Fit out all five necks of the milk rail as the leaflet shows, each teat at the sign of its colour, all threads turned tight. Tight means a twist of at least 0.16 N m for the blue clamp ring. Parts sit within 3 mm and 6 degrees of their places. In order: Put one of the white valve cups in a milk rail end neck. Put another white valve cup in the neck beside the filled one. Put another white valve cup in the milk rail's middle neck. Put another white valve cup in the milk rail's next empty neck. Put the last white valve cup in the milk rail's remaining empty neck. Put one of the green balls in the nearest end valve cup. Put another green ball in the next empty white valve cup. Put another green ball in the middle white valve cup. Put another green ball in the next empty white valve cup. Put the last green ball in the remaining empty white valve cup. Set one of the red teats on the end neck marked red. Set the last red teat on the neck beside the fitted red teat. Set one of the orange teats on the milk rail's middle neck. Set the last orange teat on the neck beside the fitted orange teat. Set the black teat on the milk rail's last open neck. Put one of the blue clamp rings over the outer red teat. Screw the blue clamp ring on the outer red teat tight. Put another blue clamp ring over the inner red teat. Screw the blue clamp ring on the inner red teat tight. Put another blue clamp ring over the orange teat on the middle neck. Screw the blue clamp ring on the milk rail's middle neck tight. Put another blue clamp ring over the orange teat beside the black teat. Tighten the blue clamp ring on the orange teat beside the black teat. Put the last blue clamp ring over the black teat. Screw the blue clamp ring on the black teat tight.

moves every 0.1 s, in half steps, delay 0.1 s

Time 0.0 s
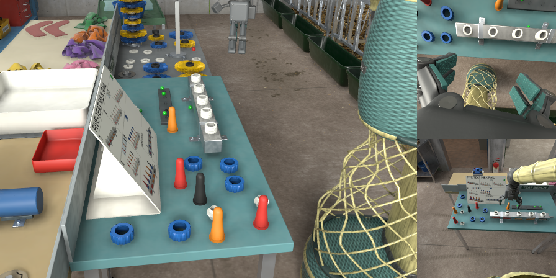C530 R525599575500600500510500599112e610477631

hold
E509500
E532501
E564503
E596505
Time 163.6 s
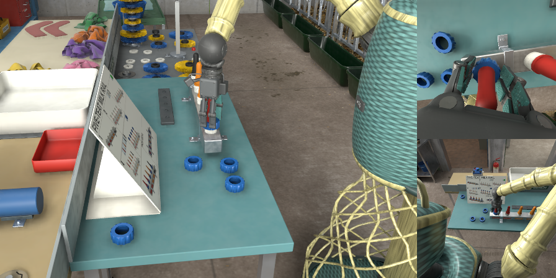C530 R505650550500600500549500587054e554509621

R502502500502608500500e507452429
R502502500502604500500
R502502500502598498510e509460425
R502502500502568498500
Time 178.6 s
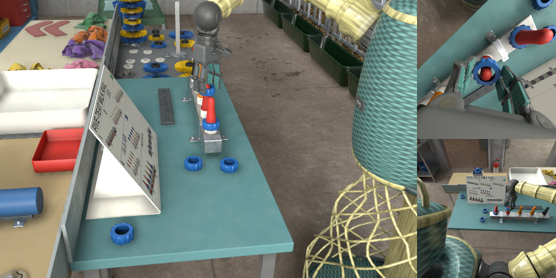C530 R502638577501600500438500421054e569554673

R502544498500424502500e492526505
R502532498500428500500e494520503
R500524500500432500500e494516501
R500516498500450500500
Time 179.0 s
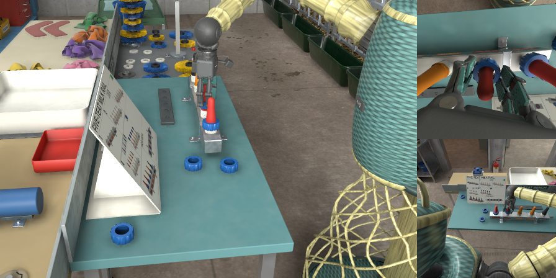C530 R502647577500600500490500400054e567559673

R502510498500470500500
R502504498500486500500
hold
hold
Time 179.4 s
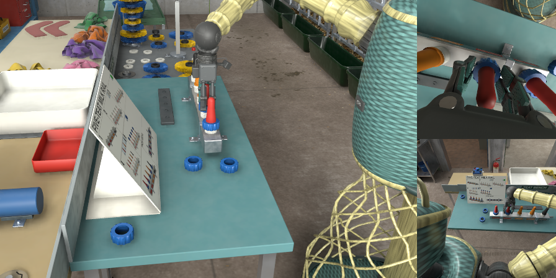C530 R502649577500600500511500401054e567560673

R500498500500500500500
hold
R500502500
R500504498500506500500
R500504498500540500500
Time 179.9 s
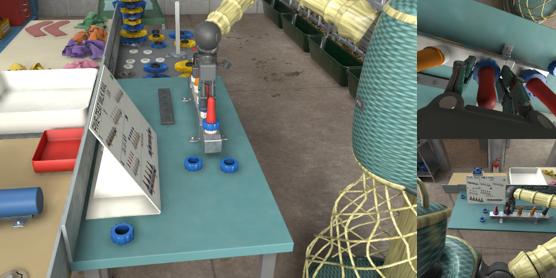C530 R502649577500600500510500401054e567560673

R502502500500578500500e500498498
R502502500500596500500
R502502500500598500500e500494496
R502500500500598500500
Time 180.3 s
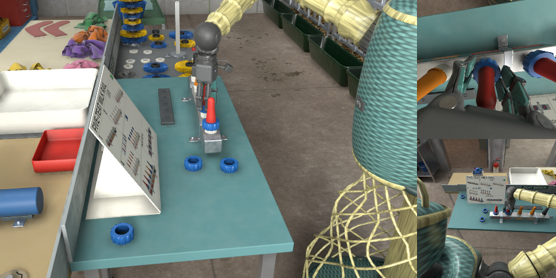C530 R502649577500600500454500411054e567558672

R502500500500600500500e502494500
R500500498502598500500
R500500498500598500500e498492496
R500500498500598500500
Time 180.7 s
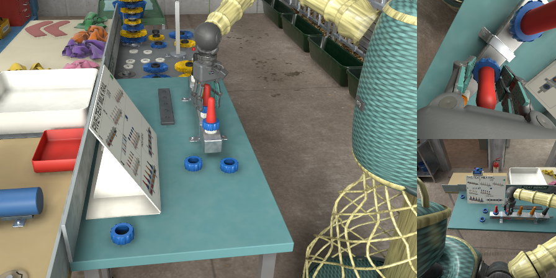C530 R502649577500600500403500476054e567556672

R502500500500598498500e500492496
R502500500500600500500
R500500500500600500500e500492496
R500500498500600498500
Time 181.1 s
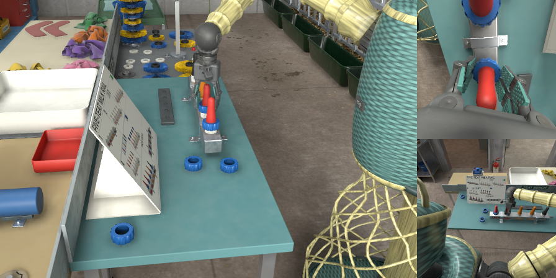C530 R502649577500600500409500541054e567554671

R500500498500598498500e497490494
R500500498500598498500
R500500500500598498500e500490496
R500500500500598500500e500494498
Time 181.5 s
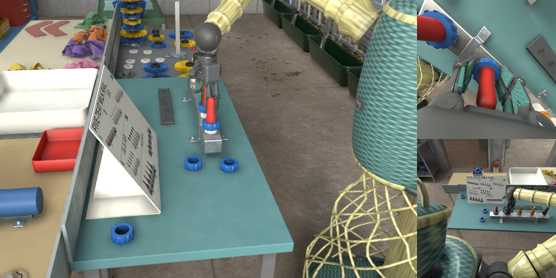C530 R502650577500600500462500593054e566551670

R500500500500600500500
R500500500500600500500e499486492
R500500498500598500500
R500500500500598500500e499488494
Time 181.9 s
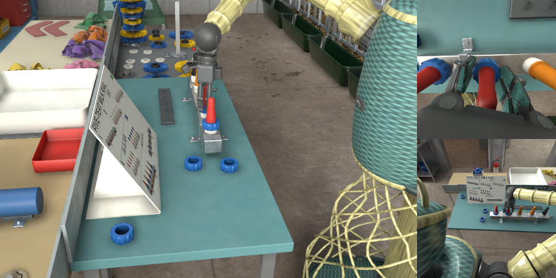C530 R502650577500600500545500589054e566548668

R500500500500598500500
R500500500500598500500e499488494
R500500500500598500500
R500500500500598500500e501482492
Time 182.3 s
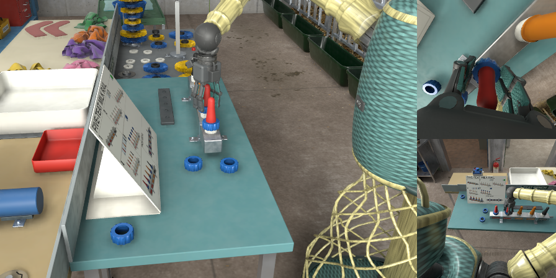C530 R502650577500600500591500543054e566545667

R500500500502592500510e499486492
R500500500502558500500
R500498498500512500500
R502498498500460500500
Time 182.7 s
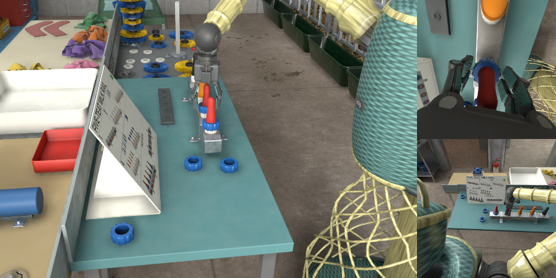C530 R502650577500600500600500492064e566543665

R502500500500422500500e501516510
R500500500500404500500
R500500500500402500500e501520510
R500500498500402500500
